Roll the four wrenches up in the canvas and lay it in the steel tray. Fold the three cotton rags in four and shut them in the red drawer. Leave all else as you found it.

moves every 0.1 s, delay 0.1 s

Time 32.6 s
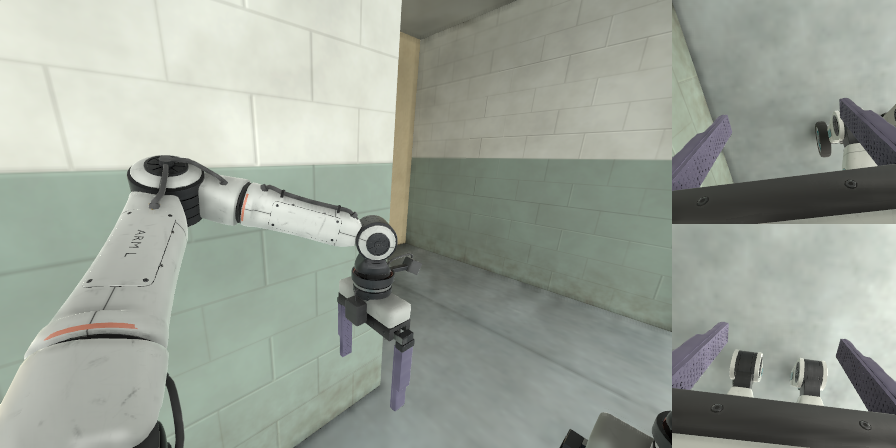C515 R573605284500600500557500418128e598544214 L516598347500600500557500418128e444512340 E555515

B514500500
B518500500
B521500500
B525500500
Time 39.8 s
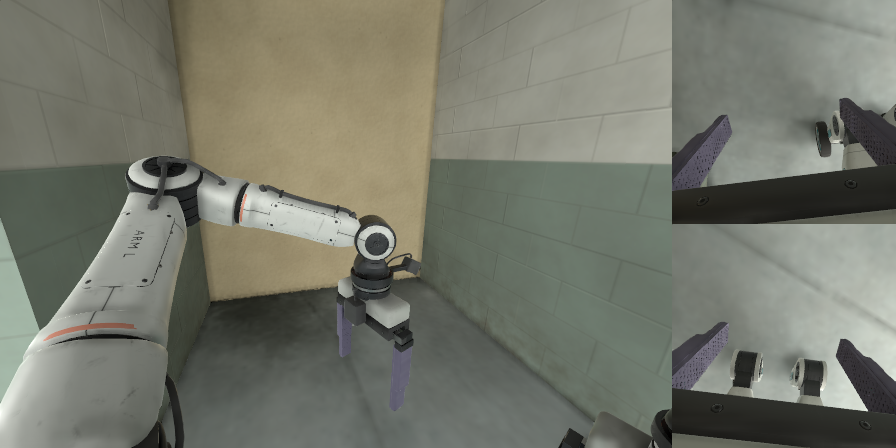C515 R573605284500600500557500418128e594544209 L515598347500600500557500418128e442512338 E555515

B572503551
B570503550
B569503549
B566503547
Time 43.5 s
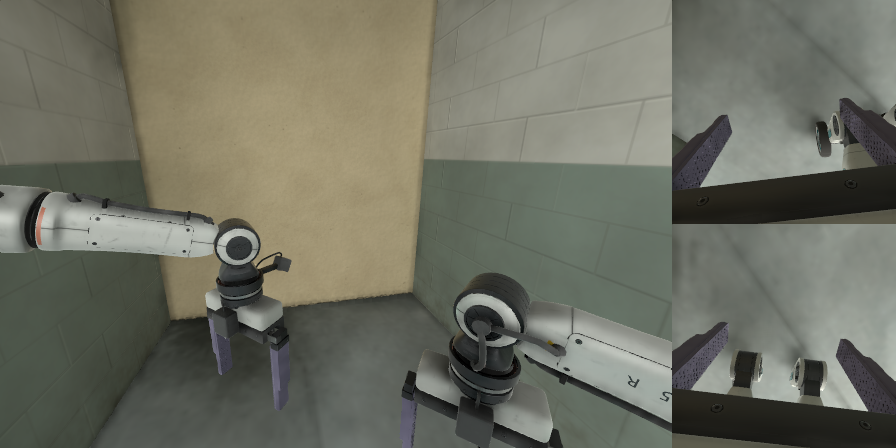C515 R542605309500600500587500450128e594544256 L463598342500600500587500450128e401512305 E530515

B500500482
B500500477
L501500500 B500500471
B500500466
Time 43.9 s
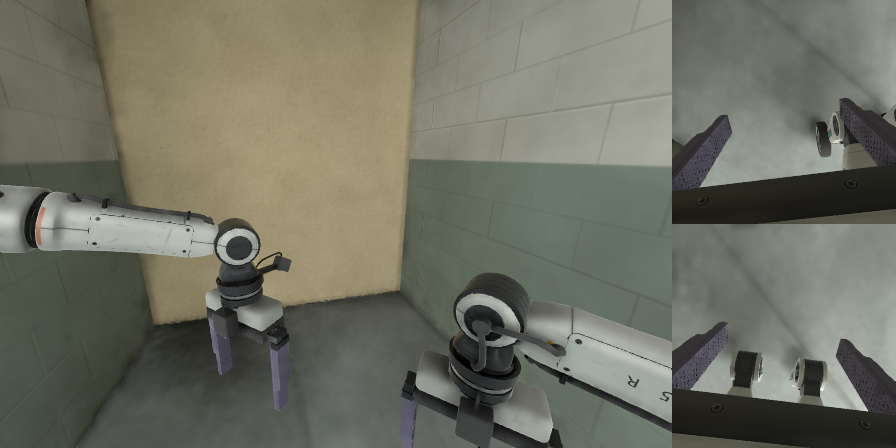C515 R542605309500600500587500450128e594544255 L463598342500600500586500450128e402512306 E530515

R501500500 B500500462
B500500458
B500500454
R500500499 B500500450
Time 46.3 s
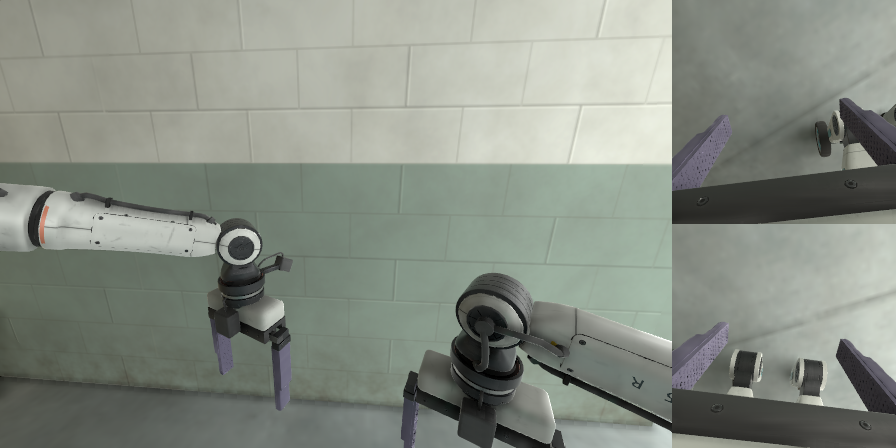C515 R542605309500600500587500450128e596544252 L464598342500600500586500450128e404511308 E530515

B500500418
B500500420
B500500422
B500500424
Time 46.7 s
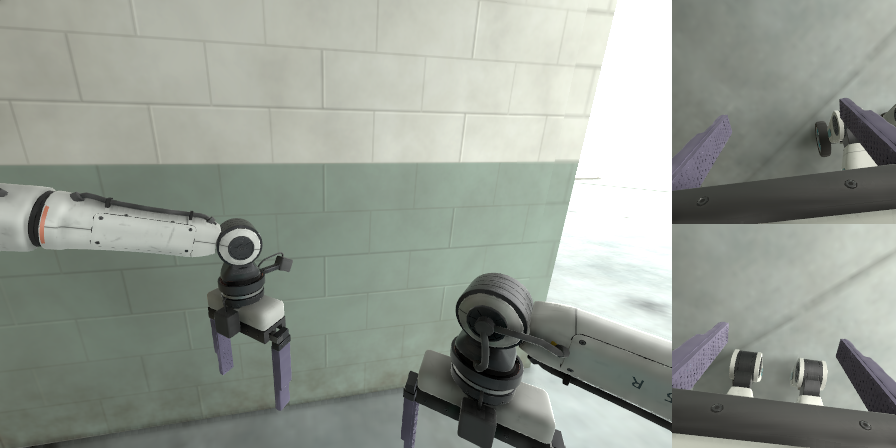C515 R542605309500600500587500450128e595544253 L464598342500600500586500450128e404511308 E530515

B500500426
B500500428
B500500432
B500500435
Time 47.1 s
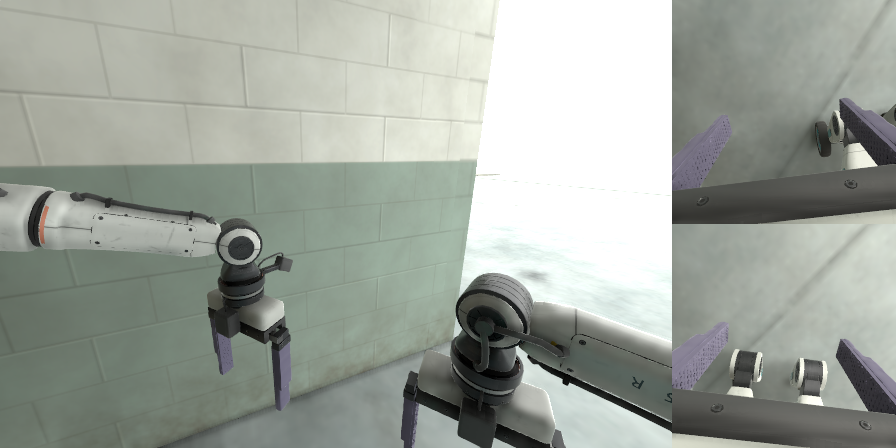C515 R542605309500600500587500450128e595544253 L464598342500600500586500450128e404511308 E530515

B500500438
B500500442
B500500446
R499500500 B500500450
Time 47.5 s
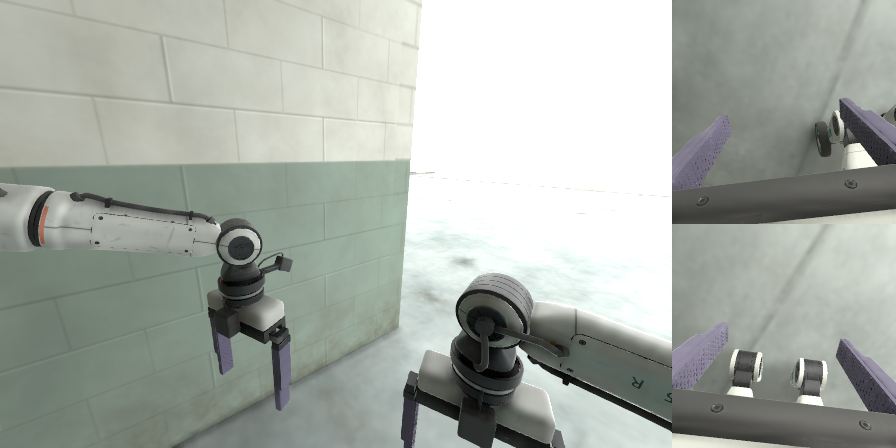C515 R542605309500600500587500450128e595544254 L464598342500600500586500450128e403511307 E530515

B500500454
B500500459
L499500500 B500500463
B500500468
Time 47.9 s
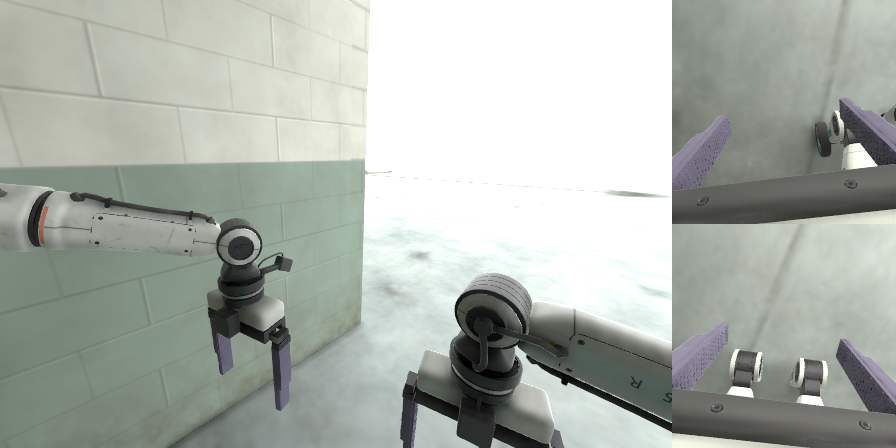C515 R542605309500600500587500450128e595544254 L464598342500600500587500450128e402511306 E530515

B500500472
B500500477
B500500482
R499500501 L499500500 B500500487
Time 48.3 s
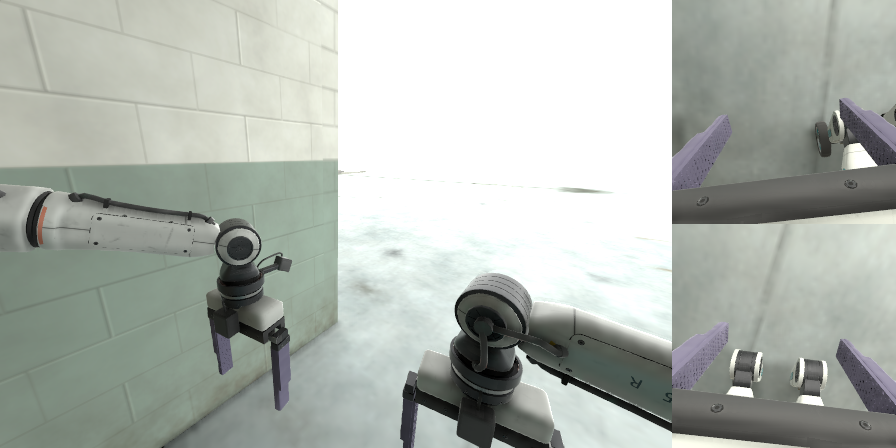C515 R542605309500600500587500450128e594544255 L464598342500600500586500450128e401511306 E530515

B500500492
hold
B503500500
B509500500
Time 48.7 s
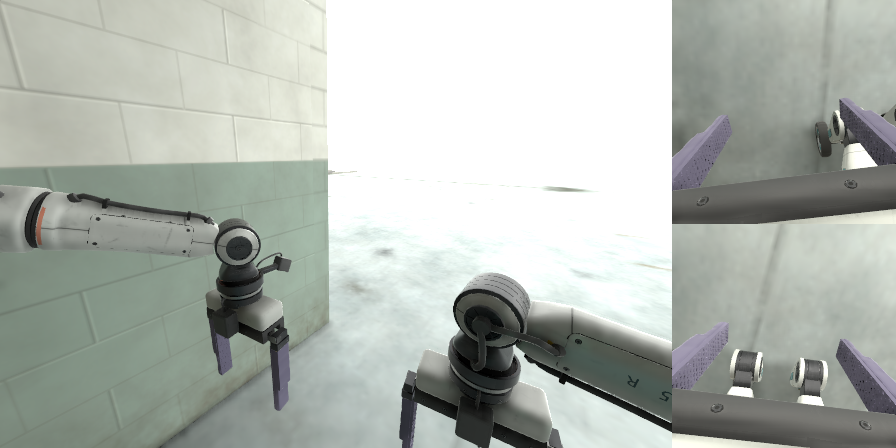C515 R541605310500600500587500450128e594544256 L463598342500600500586500450128e401512305 E530515

B516500500
B523500500
B529500500
B535500499
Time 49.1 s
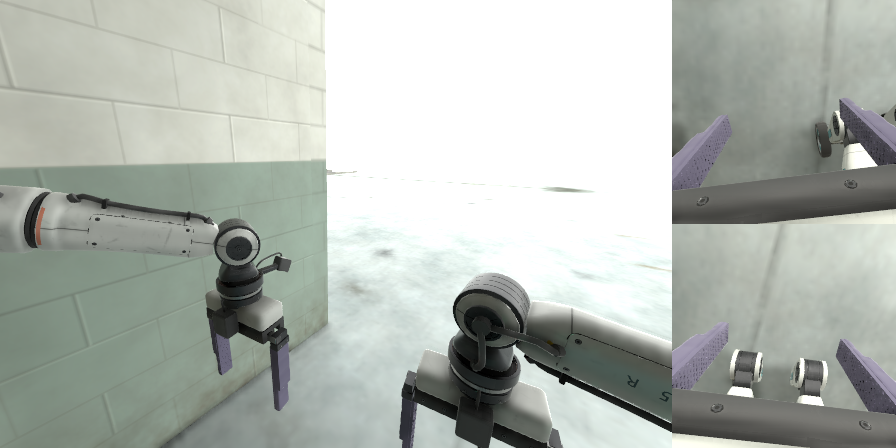C515 R542605310500600500587500450128e595544258 L463598342500600500587500450128e402512307 E530515

B541500499
B546500500
B550500500
B555500500
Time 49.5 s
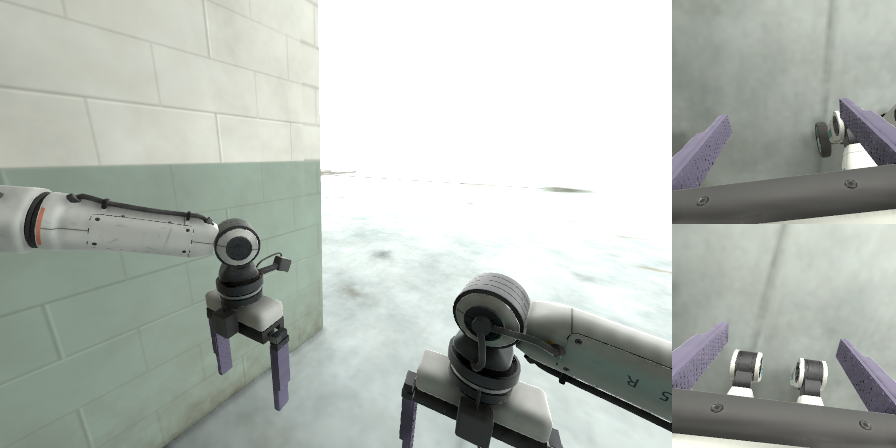C515 R542605310500600500587500450128e595544259 L463598342500600500587500450128e402512308 E530515

B559500500
B563500500
B566500500
B568500500
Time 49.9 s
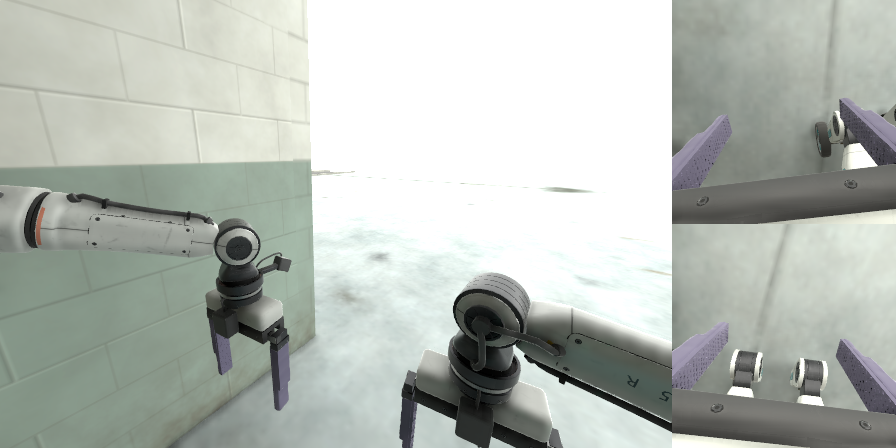C515 R542605310500600500587500450128e596544259 L463598342500600500587500450128e403512308 E530515

B570500500
B571500499
B572500499
B572500500
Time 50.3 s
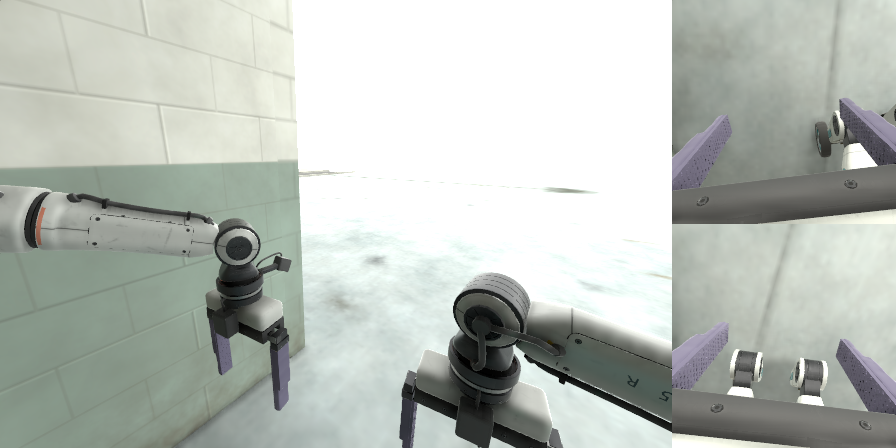C515 R542605310500600500587500450128e596544259 L463598342500600500587500450128e403512308 E530515

B572500500
B571500500
B569500500
B567500500
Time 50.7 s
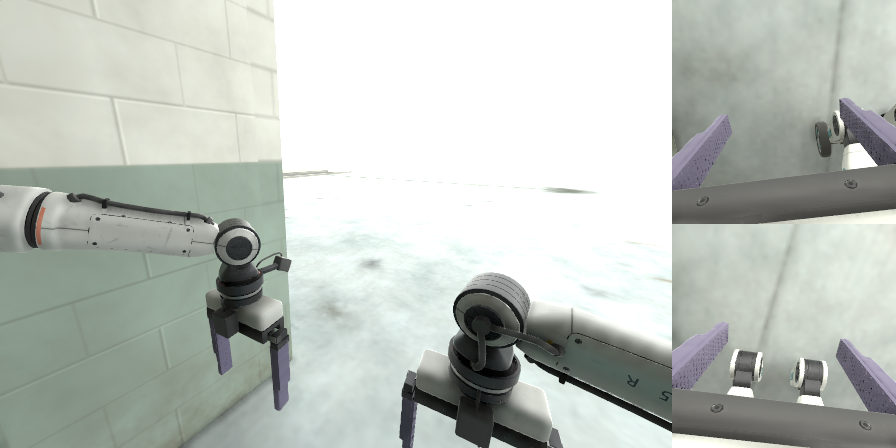C515 R541605310500600500587500450128e596544259 L463598342500600500587500450128e402512308 E530515

B564500500
B560500500
B556500499
B552500499
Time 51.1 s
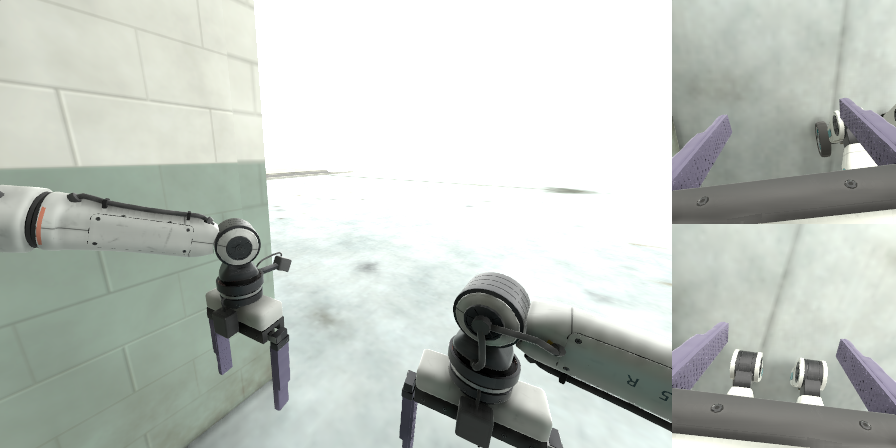C515 R541605309500600500587500450128e594544256 L463598342500600500587500450128e401512305 E530515

B548500500
B542500500
B536500500
B530500500
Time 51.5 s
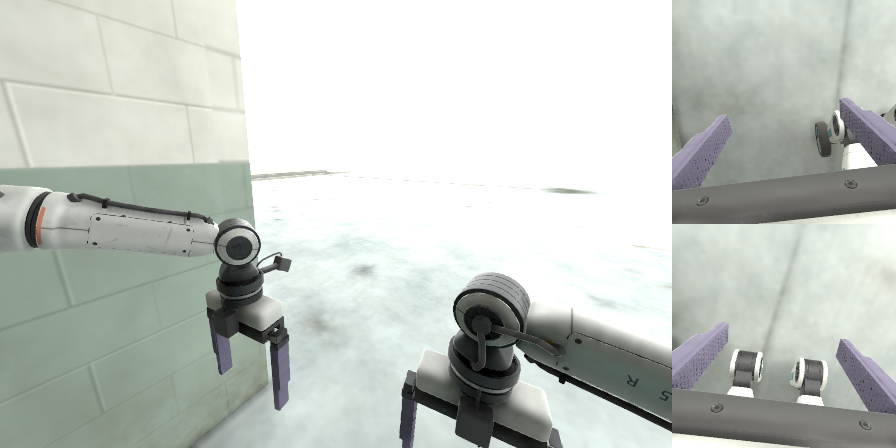C515 R541605309500600500587500450128e594544256 L463598342500600500587500450128e401512305 E530515

B525500500
B519500500
B512500500
hold
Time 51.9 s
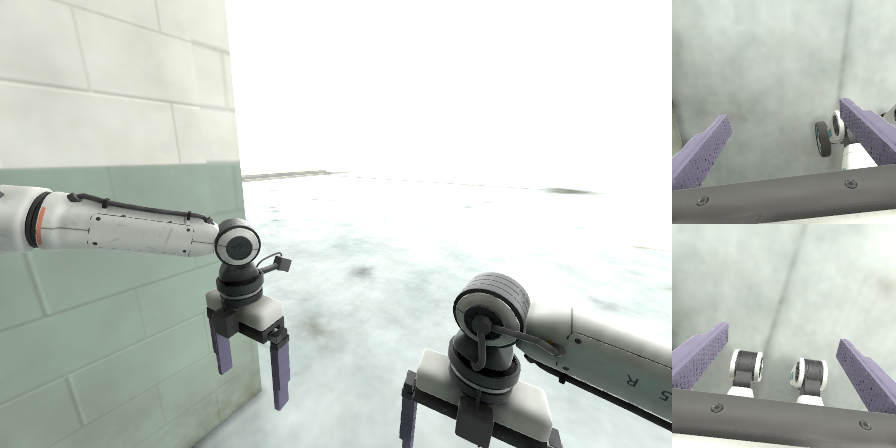C515 R541606309500600500587500450128e594544256 L463598342500600500586500450128e401512305 E530515

hold
hold
hold
hold
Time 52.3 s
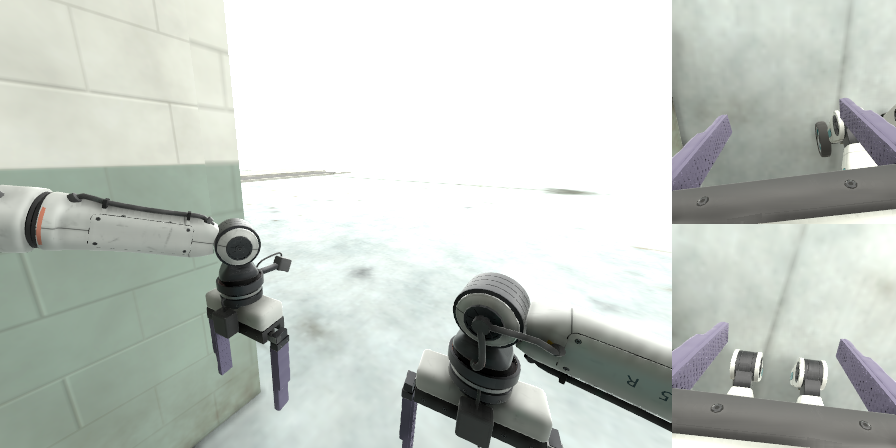C515 R541605310500600500587500450128e594544256 L463598342500600500586500450128e401512305 E530515

E506500
E527500
E558500
E586500
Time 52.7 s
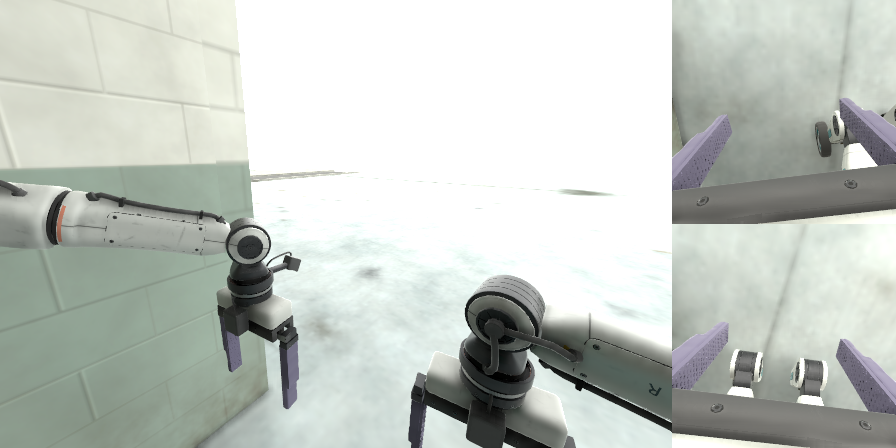C515 R549605305500600500581500442128e596544247 L475598345500600500581500442128e409512314 E536515

E598500
E589500
E561500
hold
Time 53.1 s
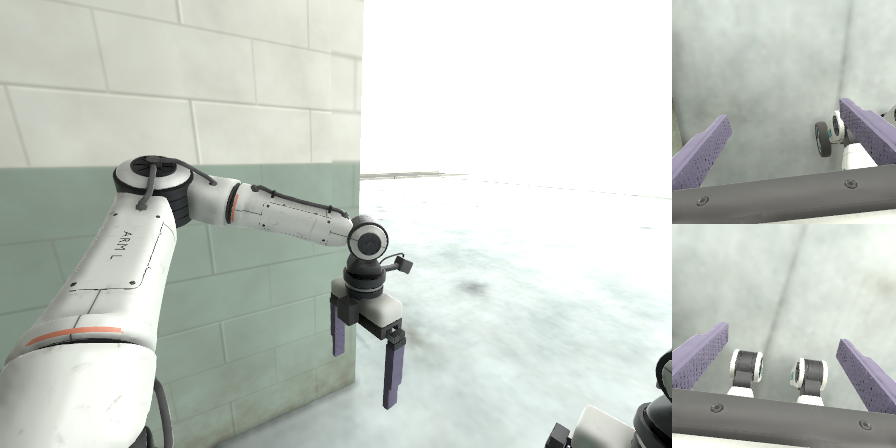C515 R575605281500600500554500416128e597544210 L521598346500600500554500416128e448512342 E557515

hold
hold
hold
hold
hold
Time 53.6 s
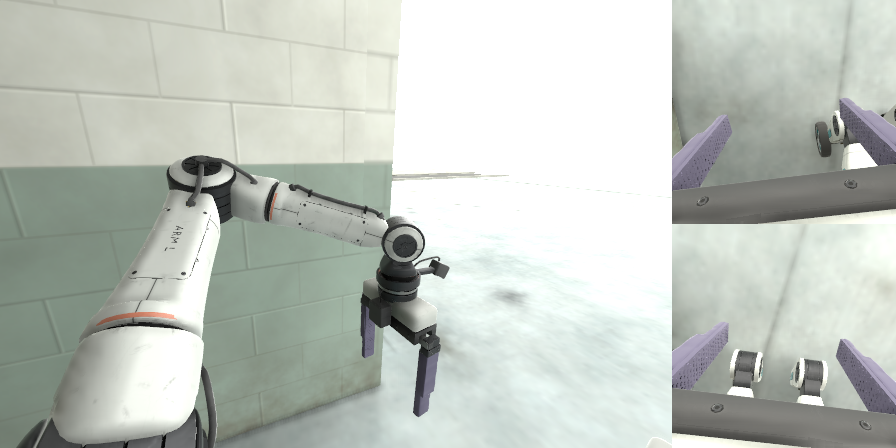C515 R577605278500600500550500414128e596544205 L526598345500600500550500413128e453512344 E560515

hold
B502500500
B506500500
B511500500
B517500500
B523500500
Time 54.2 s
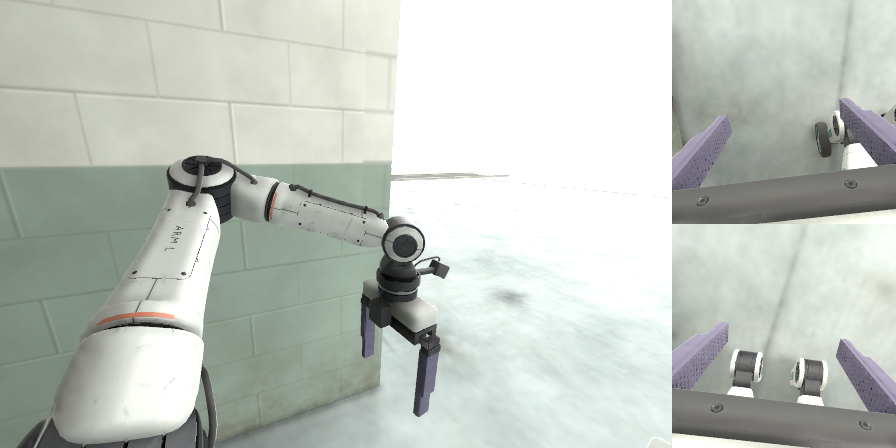C515 R577605278500600500550500414128e597544206 L526598345500600500550500413128e454512345 E560515

B528500500
B532500500
B536500500
B541500500
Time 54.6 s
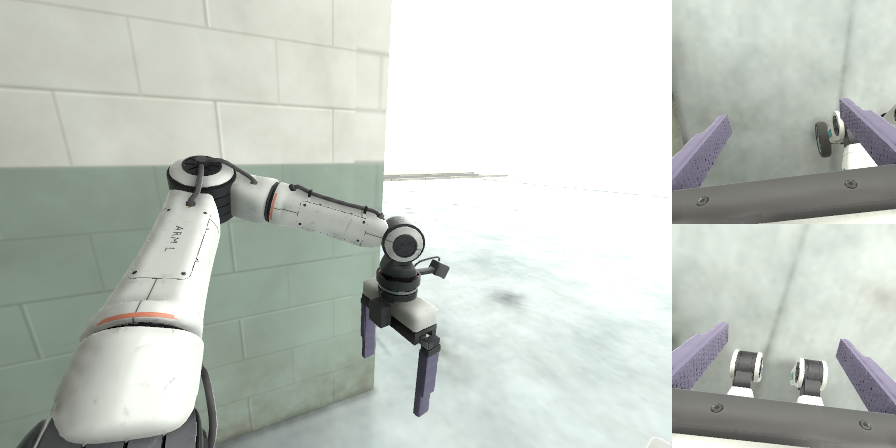C515 R577605278500600500550500414128e598544207 L526598345500600500550500413128e455512345 E560515

B546500500
B550500501
B553500501
B557500500
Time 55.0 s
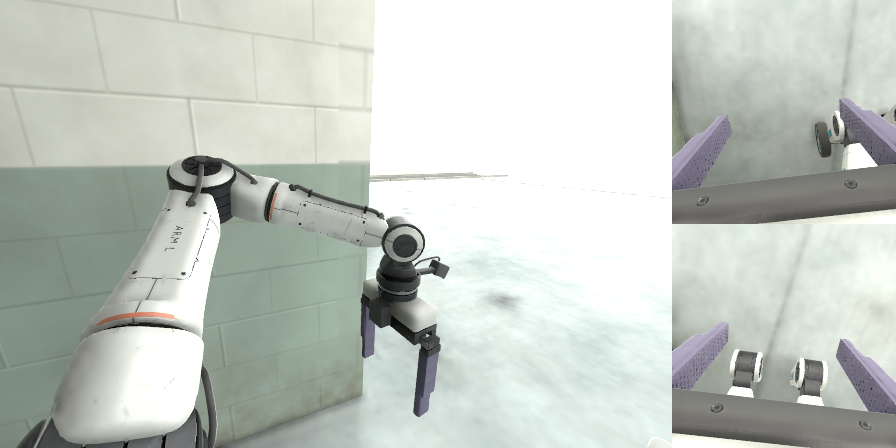C515 R577605278500600500550500414128e599544207 L526598345500600500550500413128e456512346 E560515

B560500500
B563500500
B566500500
B568500500
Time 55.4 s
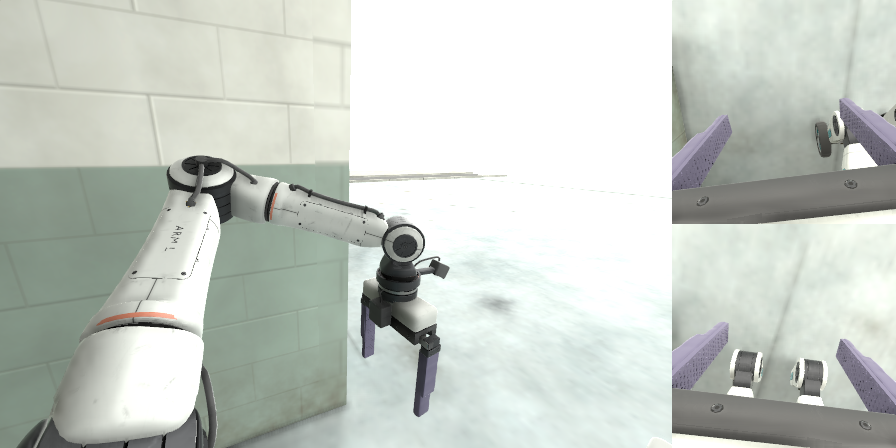C515 R577605278500600500550500414128e599544207 L526598345500600500550500413128e456512346 E560515

B570500500
B571500500
B572500501
B573500501
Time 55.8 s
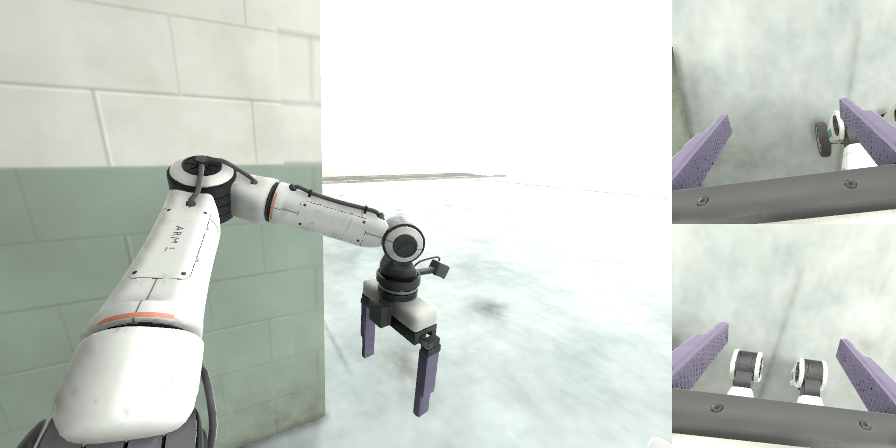C515 R577605278500600500550500414128e596544205 L526598345500600500550500413128e453512344 E560515

B574500500
B574500500
B574500500
B573500500
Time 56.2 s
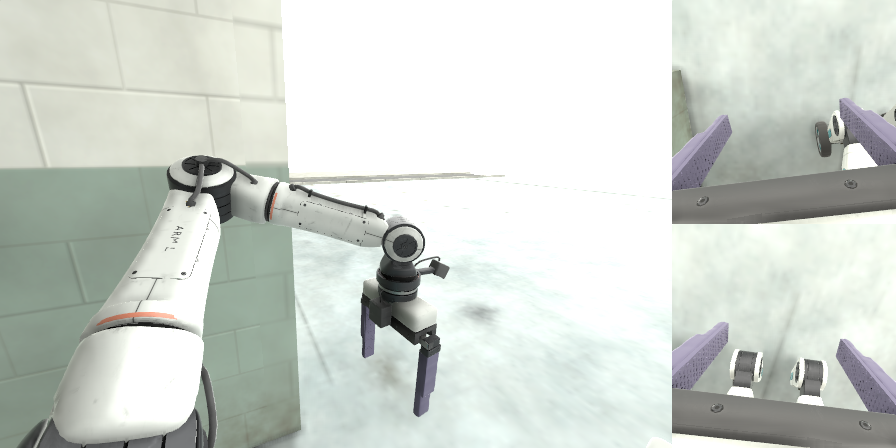C515 R577605278500600500550500414128e599544207 L526598345500600500550500413128e457512346 E560515

B571500500
B569500501
B568500501
B566500500
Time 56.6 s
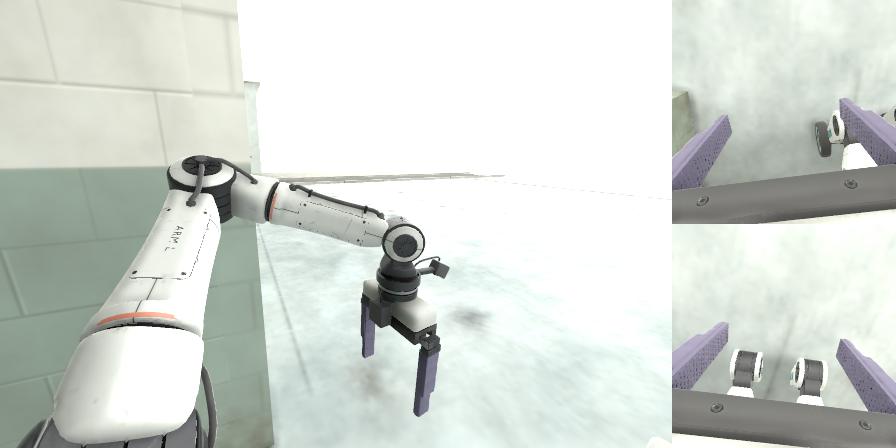C515 R577605278500600500550500414128e599544207 L526598345500600500550500413128e456512346 E560515

B563500500
B560500500
B557500500
B554500500
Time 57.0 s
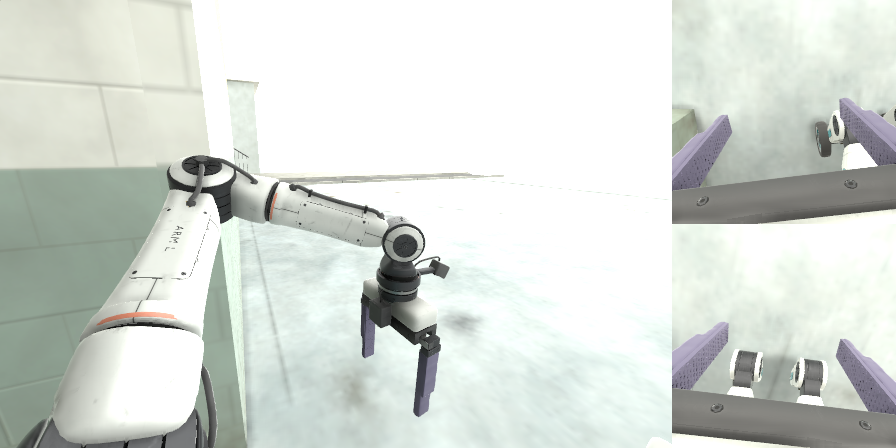C515 R577605278500600500550500414128e596544205 L526598345500600500550500413128e453512344 E560515

B550500500
B546500500
B542500500
B537500500
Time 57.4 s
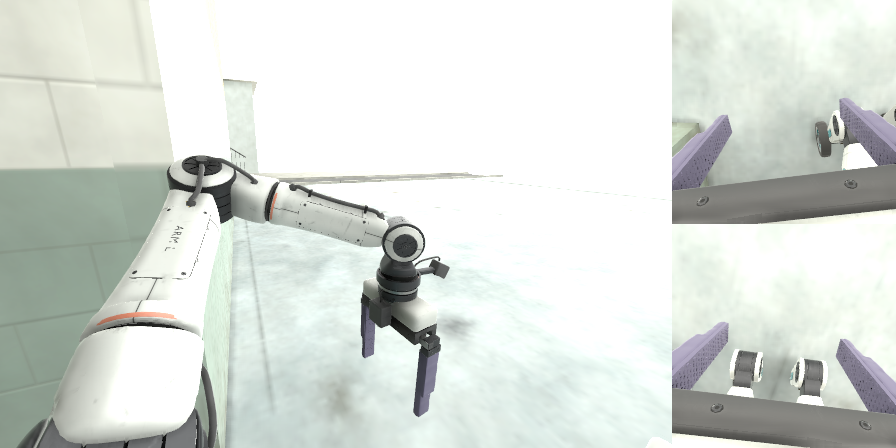C515 R577605278500600500550500414128e598544207 L526598345500600500550500413128e455512345 E560515

B532500500
B527500501
B522500501
B517500500
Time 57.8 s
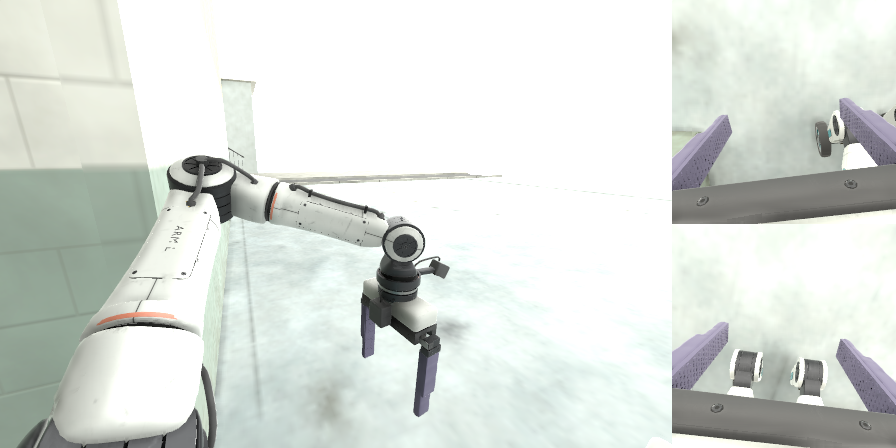C515 R577605278500600500550500414128e597544206 L526598345500600500550500413128e454512345 E560515

B512500500
B507500500
hold
B503500501
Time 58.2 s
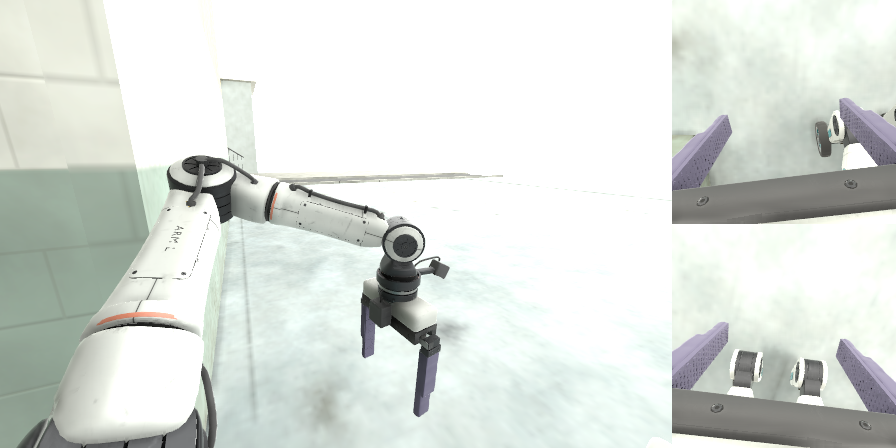C515 R577605278500600500550500414128e596544205 L526598345500600500550500413128e453512344 E560515

B506500503
B510500506
B513500508
B517500510
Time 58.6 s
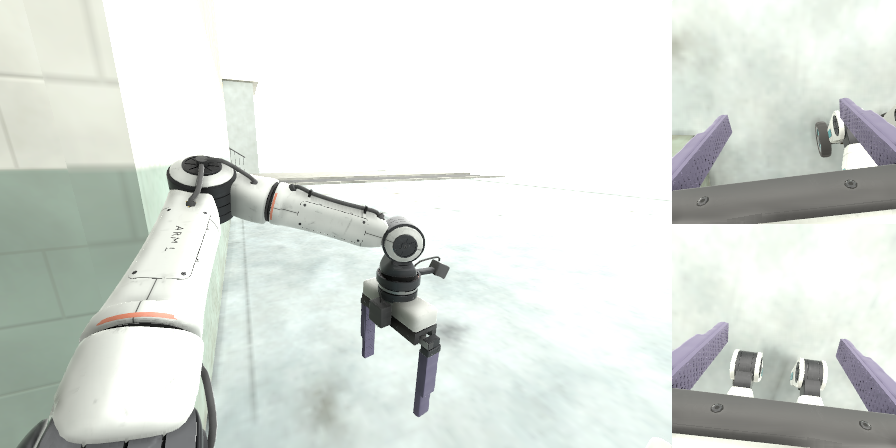C515 R577605278500600500550500414128e597544206 L526598345500600500550500413128e453512345 E560515

B521501512
B524501514
B527500515
B530500517
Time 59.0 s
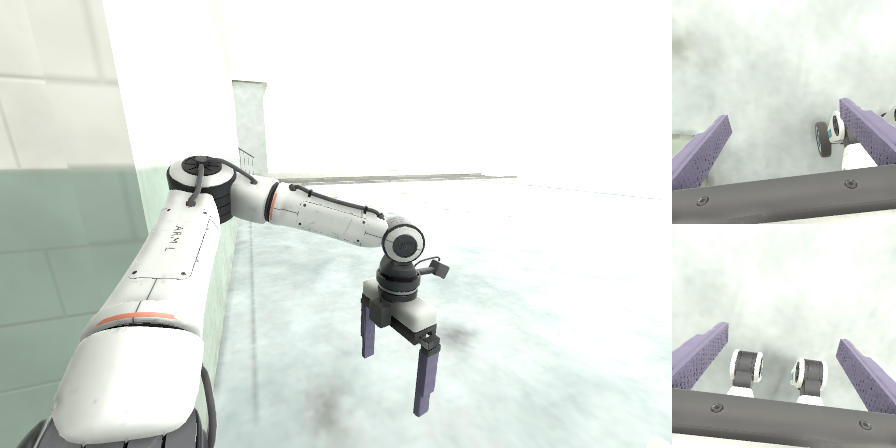C515 R577605278500600500550500414128e597544207 L526598345500600500550500413128e454512345 E560515

B533501519
B536501522
B540501523
L500500500 B543501525
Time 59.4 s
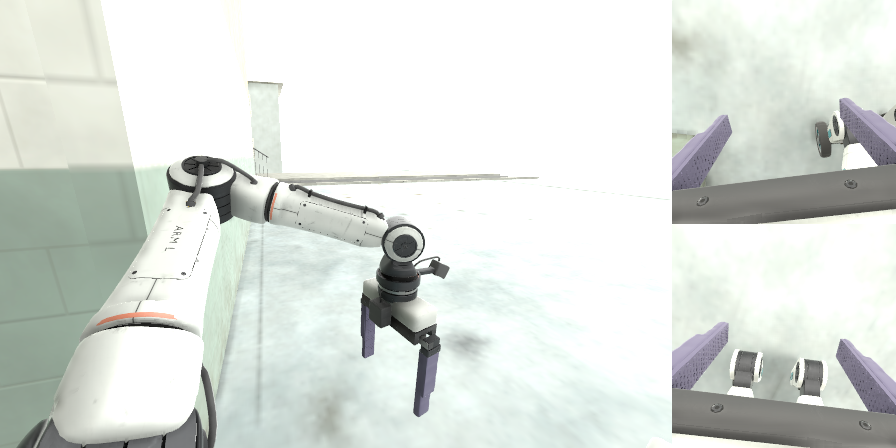C515 R577605278500600500550500414128e596544205 L526598345500600500550500413128e453512344 E560515

B546501526
B548501528
B550501530
B553501532
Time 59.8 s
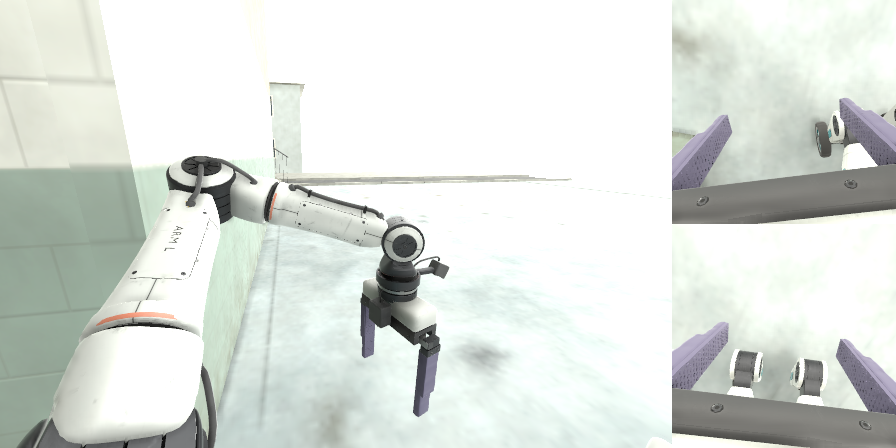C515 R577605278500600500550500414128e596544206 L526598345500600500550500413128e453512344 E560515

R499500501 B556502533
B559502534
B561502535
B562502536
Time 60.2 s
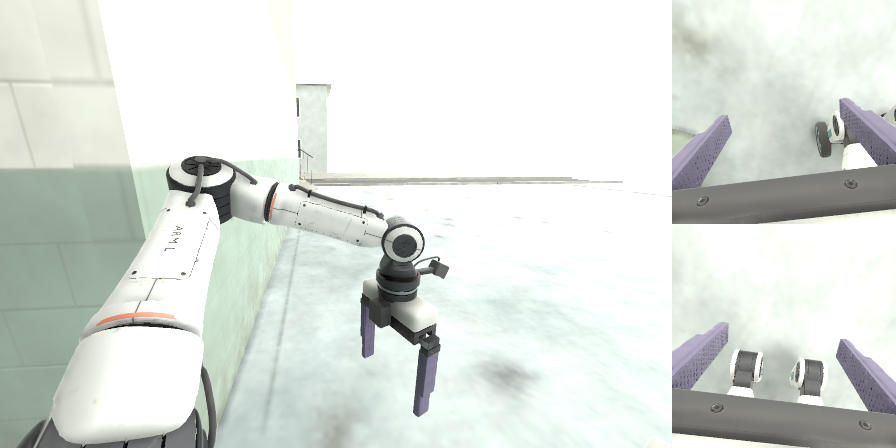C515 R577605278500600500550500414128e599544209 L526598345500600500550500413128e454512346 E560515

L499500500 B564502537
B566502539
B568503540
B569503540
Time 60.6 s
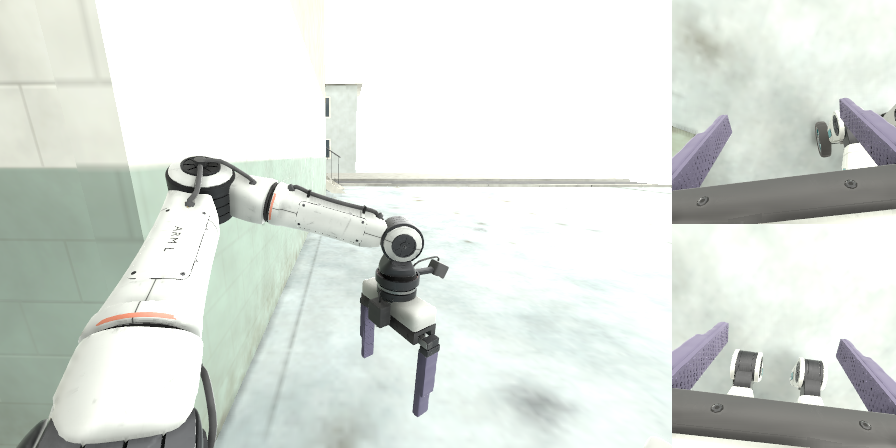C515 R577605278500600500550500414128e599544210 L525598345500600500550500413128e454512346 E560515

B571503541
B572503542
B573503543
B574503543
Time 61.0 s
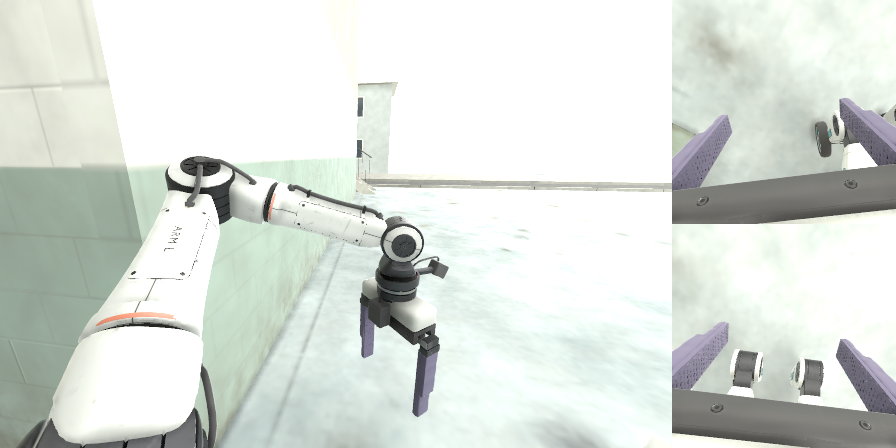C515 R577605278500600500550500414128e599544210 L525598345500600500550500413128e454512346 E560515

B574503543
B575503544
B575503544
B576503544
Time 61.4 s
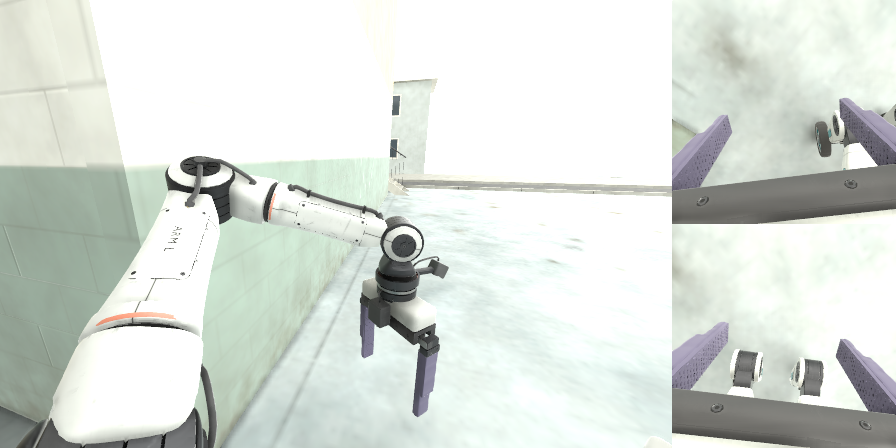C515 R577605278500600500550500414128e596544206 L525598345500600500550500413128e453512344 E560515

B576503544
B575503544
B575503544
B575503544
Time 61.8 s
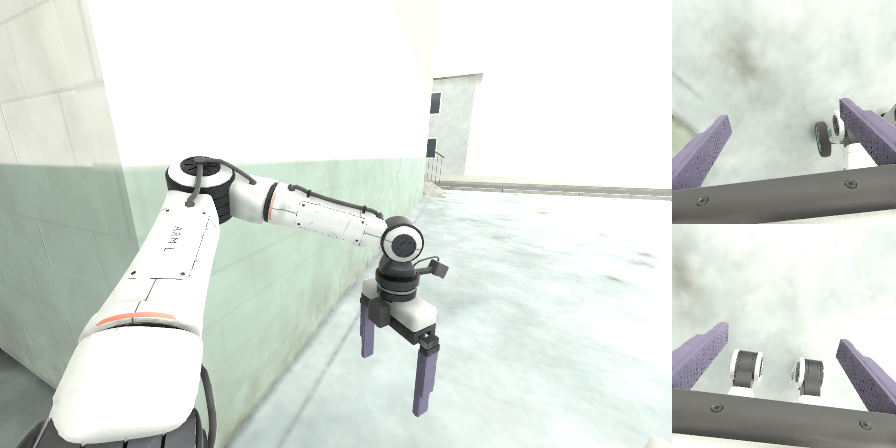C515 R577605278500600500550500414128e599544210 L525598345500600500550500413128e454512346 E560515

B574503544
B573503543
B572503542
B571502541
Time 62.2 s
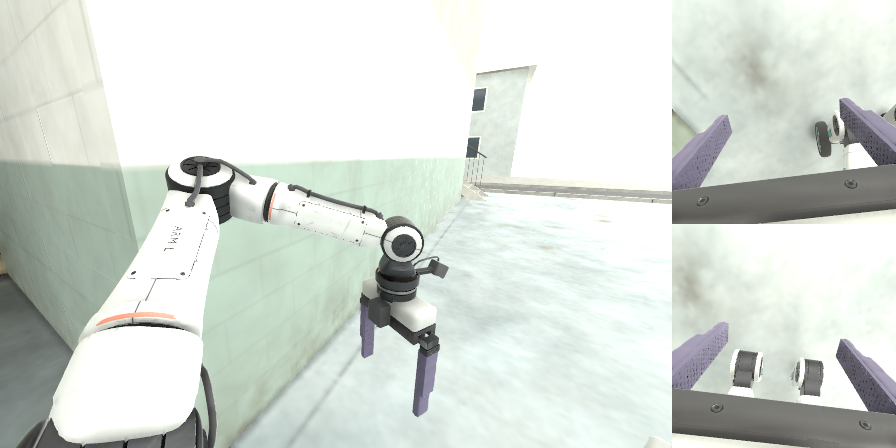C515 R577605278500600500550500414128e599544210 L525598345500600500550500413128e454512346 E560515

B570502541
L500500500 B569503540
B568503539
B566502538
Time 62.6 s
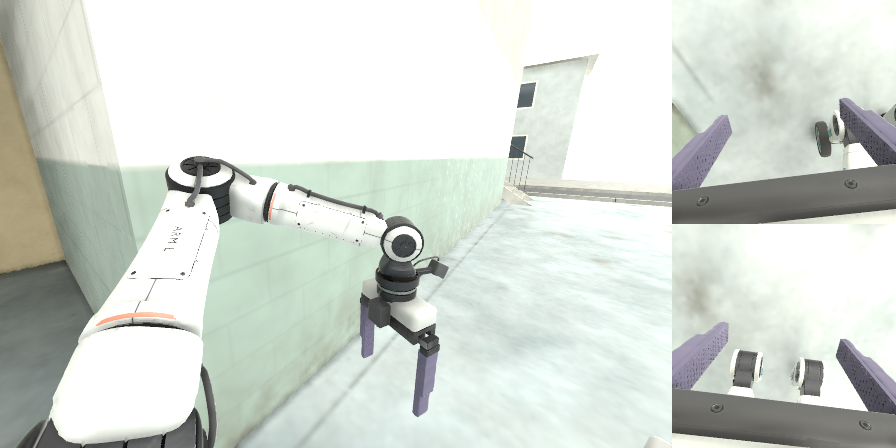C515 R577605278500600500550500414128e599544209 L525598345500600500550500413128e454512346 E560515

B563502537
B561502536
R500500500 B559502535
B557502534
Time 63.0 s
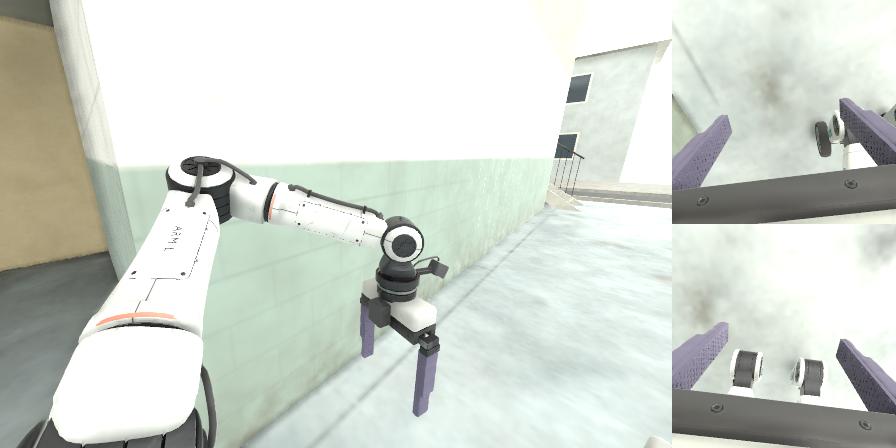C515 R577605278500600500550500414128e599544209 L526598345500600500550500413128e454512345 E560515

B555502532
B553501530
B550501529
B547501528
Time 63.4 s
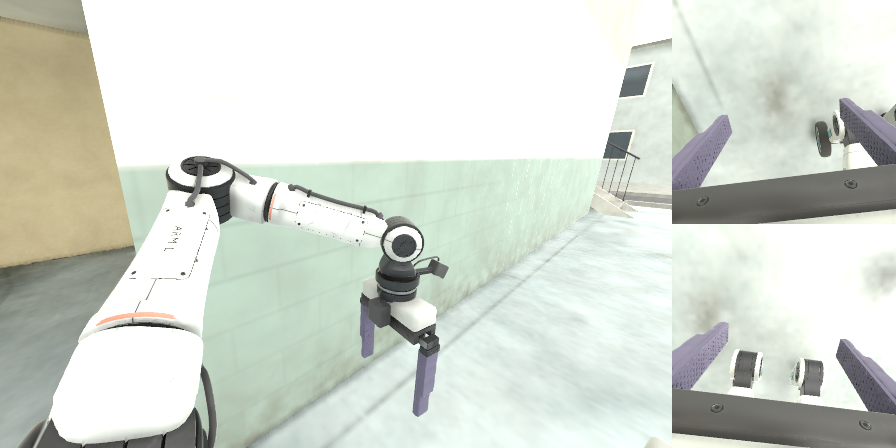C515 R577605278500600500550500414128e598544208 L525598345500600500550500413128e453512345 E560515

B544501526
L500500500 B541501524
B538501522
B535501520
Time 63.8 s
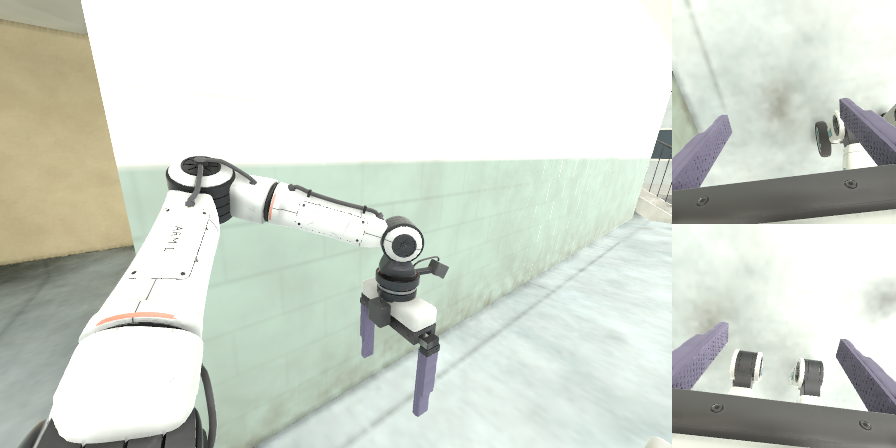C515 R577605278500600500550500414128e597544208 L526598345500600500550500413128e453512345 E560515

B532501519
R500500499 L501500500 B529500517
B525500515
B522500513
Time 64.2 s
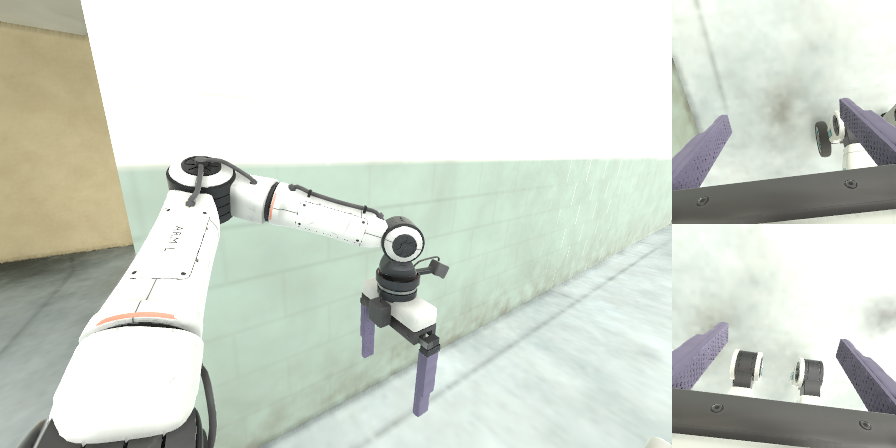C515 R577605278500600500550500414128e597544207 L526598345500600500550500413128e453512345 E560515

B518500511
B515500509
B512500506
B508500504
